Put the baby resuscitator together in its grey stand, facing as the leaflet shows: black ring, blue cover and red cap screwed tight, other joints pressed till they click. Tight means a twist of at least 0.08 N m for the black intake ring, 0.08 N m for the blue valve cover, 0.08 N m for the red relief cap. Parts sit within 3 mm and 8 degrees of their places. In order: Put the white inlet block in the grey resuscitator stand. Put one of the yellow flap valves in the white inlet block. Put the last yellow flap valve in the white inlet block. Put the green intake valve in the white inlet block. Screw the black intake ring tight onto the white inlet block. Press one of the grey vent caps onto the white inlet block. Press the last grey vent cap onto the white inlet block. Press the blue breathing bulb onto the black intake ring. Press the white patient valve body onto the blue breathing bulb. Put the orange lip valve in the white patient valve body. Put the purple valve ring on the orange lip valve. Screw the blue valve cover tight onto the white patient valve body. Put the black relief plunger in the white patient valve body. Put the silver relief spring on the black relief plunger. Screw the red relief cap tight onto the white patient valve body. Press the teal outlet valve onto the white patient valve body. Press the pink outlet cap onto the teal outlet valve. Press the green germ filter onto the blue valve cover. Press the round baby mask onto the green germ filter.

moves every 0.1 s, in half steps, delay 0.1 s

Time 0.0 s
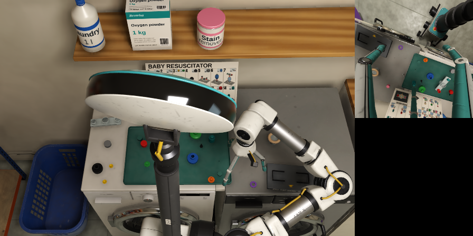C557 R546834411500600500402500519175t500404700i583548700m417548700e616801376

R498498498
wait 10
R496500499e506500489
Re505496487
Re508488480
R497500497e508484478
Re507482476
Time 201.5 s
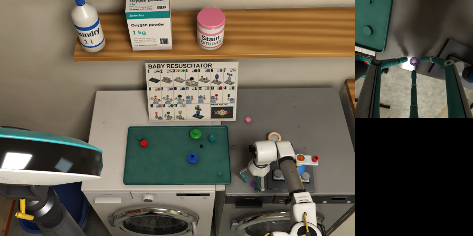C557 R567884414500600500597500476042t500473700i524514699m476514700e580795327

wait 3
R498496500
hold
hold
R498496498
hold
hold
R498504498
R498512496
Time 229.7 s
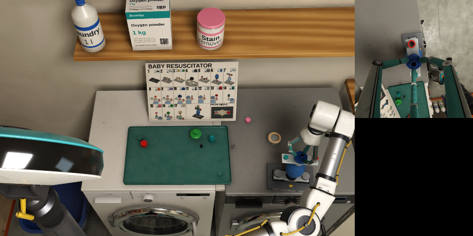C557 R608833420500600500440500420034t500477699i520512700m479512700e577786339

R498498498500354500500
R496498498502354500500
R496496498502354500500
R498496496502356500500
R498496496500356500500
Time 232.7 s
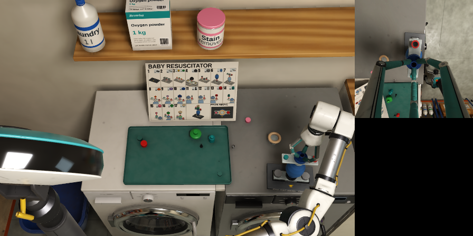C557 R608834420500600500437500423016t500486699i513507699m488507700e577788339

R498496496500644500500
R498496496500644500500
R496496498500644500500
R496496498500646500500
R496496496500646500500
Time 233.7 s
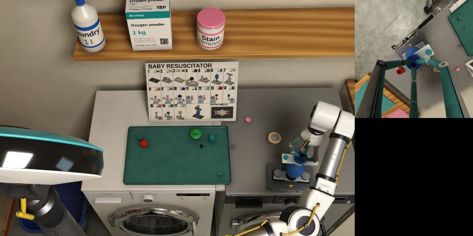C557 R608834420500600500478500598016t500486699i512507699m488507700e577788339

R498496498500548500500
hold
hold
hold
R496496496500500500500t500509497i484493494m515491494
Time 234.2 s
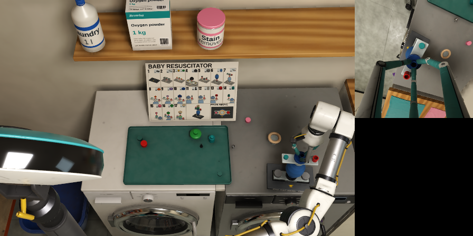C557 R608834420500600500520500598016t500485699i512507699m487507700e577788339

Rt500503499i494498498m505497498
Rt500499500i501500500m499500500
Rt500499500i501501500m499501500
Rt500498500i501501500m499501500
R498496498t500498500i502501500m498501500
Rt500494500i506503500m494503500
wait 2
Rt500499501
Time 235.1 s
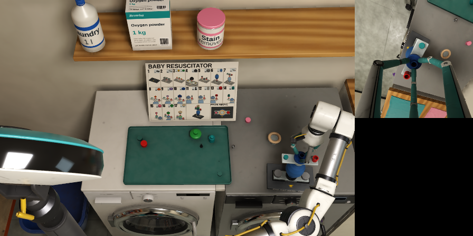C557 R608834420499600500520500598031t500478699i519511700m481511700e577788339

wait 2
R496496496500492500500
R496496496500452500500t500499500
R496496496500404500500
R498496498502370500500
R498496498502358500500
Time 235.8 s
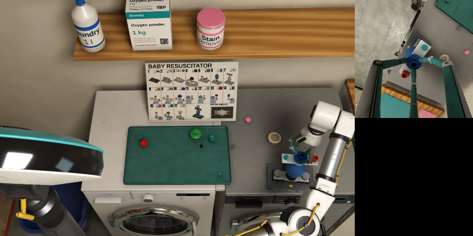C557 R608834420499600500494500600034t500476700i520511700m480512700e577788339

R498496498502356500500
R496496496500356498500
R496498498500356498500
R496498498500356500500
R498496498500356500500
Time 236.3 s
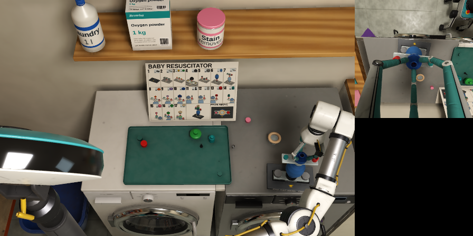C557 R608834420500600500408500540034t500476700i520511700m480512700e577787339

R498496496500356500500
R496496496502354500500
R496496498502354500500e500494502
R496496498502356500500
R498496498500356500500
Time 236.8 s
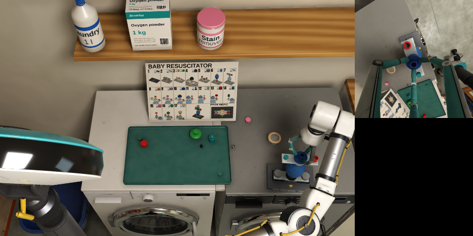C557 R608834420500600500424500435034t500476700i520511700m480512700e577787339

R498496496500356500500
R498496498502356500500
R496496498502356500500
R496496496502354500500
R496496496500354500500
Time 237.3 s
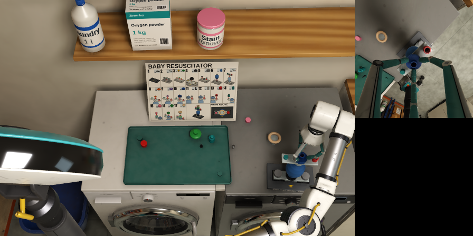C557 R608834420500600500524500403034t500476700i520511700m480512700e577786339

R498496498500356500500
R498496498500356500500
R498498498502356500500
R496498496502356500500
R496496496500356500500t500503500i497498500m503498500
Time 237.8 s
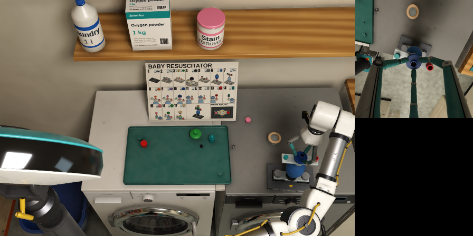C557 R608833420500600500598500479034t500476700i520511700m480512700e577786339

R496496498500354500500t500506500i495497500m505497500
R498496498500362500500i495497500m505497500
R498498498500404500500t500506500i495497500m505497500
R498496496500460500500t500506500i495497500m505497500
R496496496500536500500t500506500i495497500m505497500
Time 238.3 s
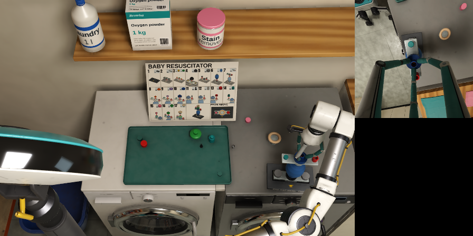C557 R608834420500600500568500574021t500483700i515508700m485508700e577786339

R496496498500594500500t500503499i495497498m505498498
R498498498500630500500t500508497i488493495m512493495
R498498498500642500500t500514494i480490491m518488491
R496496498500644500500t500516494i479490491m519487491
R496496496500646498500
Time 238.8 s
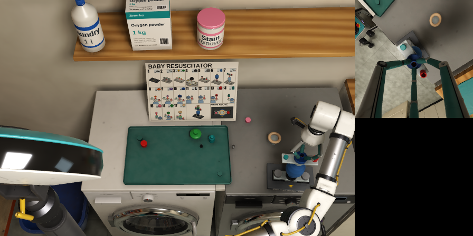C557 R608834420500600500598500519016t500485700i513507700m488508700e577787339

R496496496500646498500
R498496496500644500500
R498496498500644500500
R498496498500644500500e500492504
R496496498500646500500
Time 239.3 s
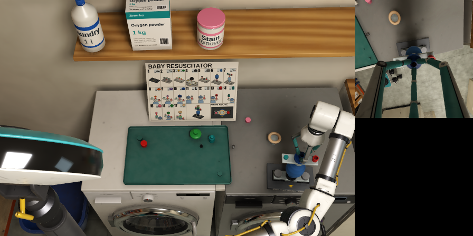C557 R608834420500600500561500420015t500486699i513507700m488507699e577787339

R498496496500646500500
R498496496500644500500
R498496498500644500500
R496496498500644498500
R496496496500646500500
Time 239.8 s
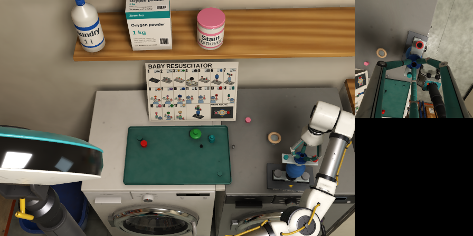C557 R608834420500600500455500411015t500486699i513507700m488507699e577787339

R496496496500646500500
R498496496500646500500
R498496498498644500500
R496496498498644500500e499498508
R496496496500644500500
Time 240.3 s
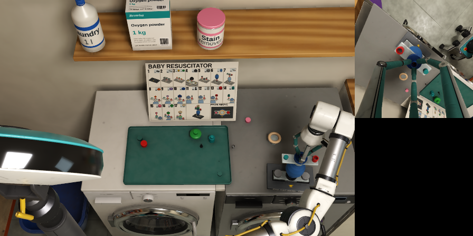C557 R608834420500600500400500502015t500486699i513507700m488507699e577788339

R498494496500644500500
R498496496500644500500
R496496498500646500500
R496496498500646500500
R496496496500636500500
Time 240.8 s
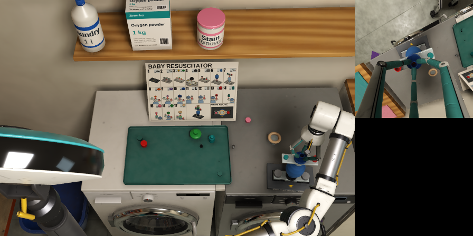C557 R608834420500600500457500590015t500486699i513507700m488507699e577788339

R498496496500594500500
R496494496500548500500
hold
hold
Rt500514495i479490491m518487492
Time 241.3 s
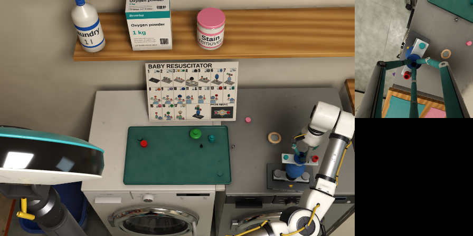C557 R608834420500600500520500598015t500486699i513507700m488507699e577788339

hold
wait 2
R496494498t500510497i485493495m513491495
hold
Ri485493494
hold
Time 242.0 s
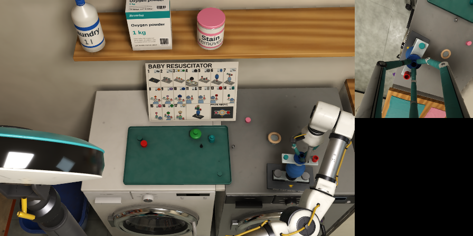C557 R608834420500600500520500598016t500486699i512508700m487507700e577788339

hold
Rt500505498i493496497m507495497
Rt500501500i500500501m501500500
Rt500499500i501501500m499500500
Rt500499500i501501500m499501500
Rt500498500i501501500m498501500
Rt500497500i502501500m498501500
Rt500493500i506503500m494503500
Rm495503499
Ri504502499
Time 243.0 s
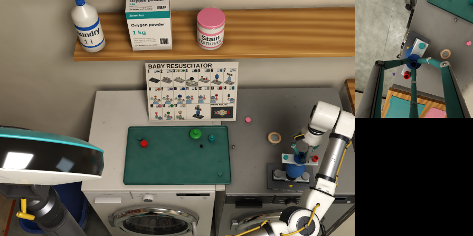C557 R608834420500600500520500598026t500480700i517510700m483510700e577788339

hold
hold
hold
R498496496500476500500
R498496496500434500500
R498496498500396500500
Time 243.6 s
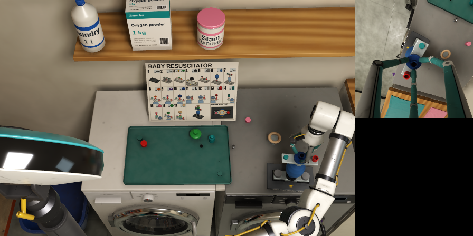C557 R608834420500600500517500599034t500476700i521512699m479512699e577788339

R496498498502376500500
R496498498502372500500
R496496496500370500500e500492502
R498496496500370498500
R498496498500370500500
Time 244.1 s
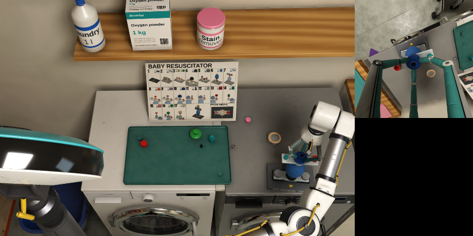C557 R608834420499600500434500575034t500476700i521512699m479512699e577788339

R496498498500370500500
R496498498500370500500
R496498498502370500500
R496496496502370500500
R498496496500370500500t500505500i496498500m504498500
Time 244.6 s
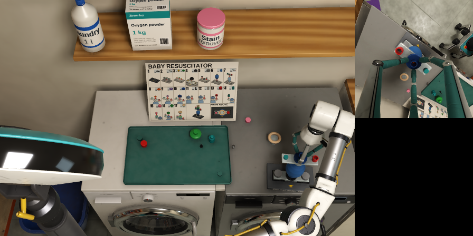C557 R608834420500600499401500485034t500476700i521512699m479512699e577787339

R498496496500370500500
R498498498500394500500t500505500i496498500m504498500
R496498498502438500500t500505500i496498500m504498500
R496496496502496500500t500505500i496498500m504498500
R496496496500554500500t500505500i496498500m504498500
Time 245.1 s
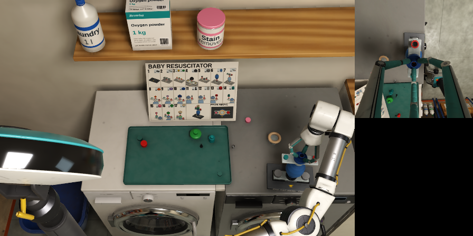C557 R608834420500600499447499415023t500483700i516509699m484509699e577787339

R498496496500594500500t500500499i496497500m504498500
R498498498500614500500t500503499i499499500m501499500
R498498498500618500500t500510496i490495496m508494496
R496498498500618500500t500517494i482492492m516489492
R496496498498618500500t500519493i477488490m522486490
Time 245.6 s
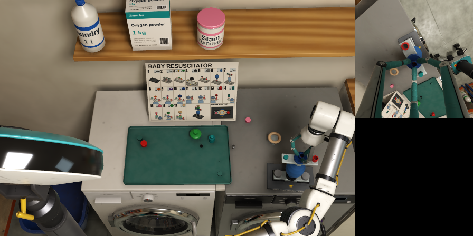C557 R608834420500600500407500463017t500485699i514507700m487508700e577787339

R496496496498618500500e500494504
R496496496500614500500m521486491
R496496496500604498500i478489491
R496496498500592500500
R496496498500580500500
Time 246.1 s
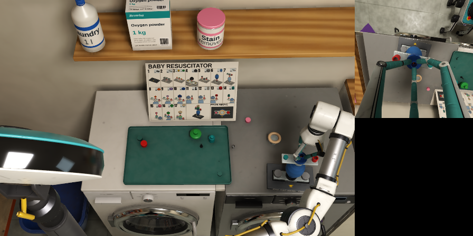C557 R608834420500600500413500549015t500487699i513507699m488508699e577787339

R496496498500568500500
R496496496500556500500m520485491
R496496496500542500500i476491490m519484491
hold
Ri475492490m518482491
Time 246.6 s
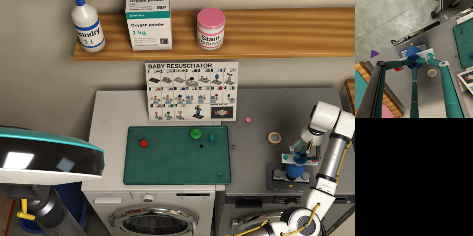C557 R608834420500600500447500585015t500486699i514506699m489509699e577787339

hold
hold
R496496498500516500500
R496496498500530500500i475493490m517481490
R496496498500538500500
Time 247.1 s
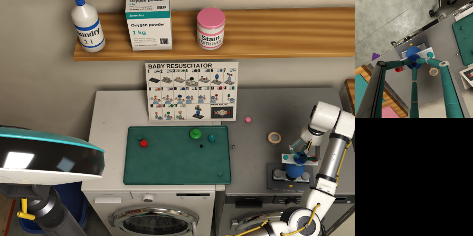C557 R608834420500600500452500588015t500486699i514506699m489509699e577787339

R496496498500532500500
R496496498500522500500i474494490m517481491
hold
hold
Rt500517494i473495490m516479491
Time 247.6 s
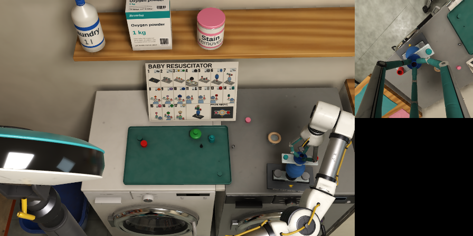C557 R608834420499600500471500596015t500486699i514506699m489509699e577787339

hold
R496496496500502500500
R496496496500516500500
R496496496500530500500
R496496498500536500500i473496490m516478490
R498496498500532500500i474498490m517477489
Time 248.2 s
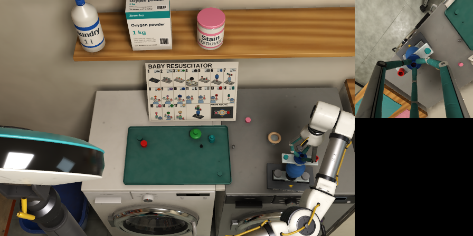C557 R608834420499600500481500598015t500486699i512505699m488510699e577787339

R498496498500522500500
Ri475500491m516475489
hold
Ri474501491m515473490
hold
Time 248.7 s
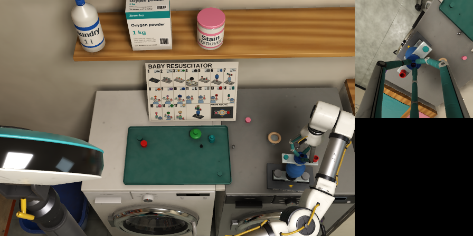C557 R607834420499600500493500600015t500486699i512505699m488510699e577787339

Rt500513496i483496494m515486493
Rt500504499i496495498m506497498
R496496496t500499500i507492501m501505500
Ri507493501m500505500
Rt500499499i505497500m500505500
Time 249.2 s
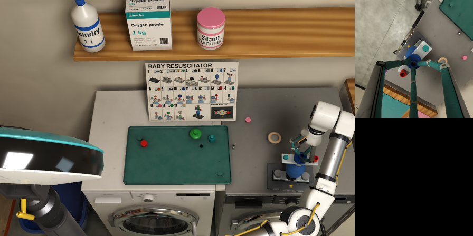C557 R608834420499600500494500600018t500484699i509512699m486507699e577787339

Rt500499500i504497500m499503500
Rt500494500i506501500m496503500
Rt500494500i507502500m494502500
Rt500495500i505503500m495501500
Ri502502500
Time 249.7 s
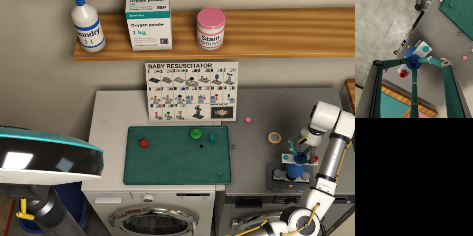C557 R608834420499600500494500600032t500478699i519510699m481513699e577787339

Rm499499500
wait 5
R498498498
hold
hold
R496476498502490498500
R494454498502476498500t500502500i498500500m502499500
R480436505500456500500t500504500i496498500m504498500
R461438513500442500500m504498500
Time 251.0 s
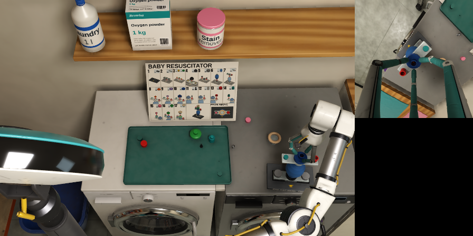C557 R608831420500600500488500599033t500477699i520511699m480512699e577787340

R434468527500434500500i497498500m504498499
R412506536500432498500t500508498i490494497m511493497
R391538546500428500500t500501500i498499500m502498500
R377554553500422500500i503502501m497502501
R369562553500420500500
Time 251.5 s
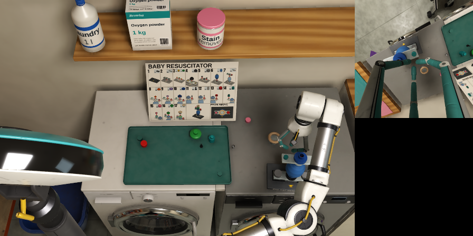C557 R593827426500600500443500582013t500485698i511506697m490506698e576786344

R367562554500420500500m497502501
R367562554500420502500t500499501
R370562555500420502500
R370564555500420502500e472522554
R370562555500420502500
